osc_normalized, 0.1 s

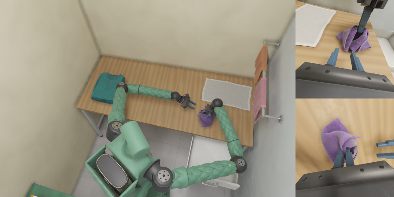R 816 -80 914, -11 22 -97, -42 87 25, 8. L 799 61 905, 42 -75 -50, -88 -47 -3, 38. Base. Camera -103 -501 2698, 31 44 -84, 72 -69 -10

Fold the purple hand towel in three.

[-0.001, -0.003, 0.000, 0.005, 0.006, 0.001, 0.92, 0.014, -0.019, -0.020, -0.008, 0.011, 0.010, 0.32, 0.000, 0.000, 0.000]
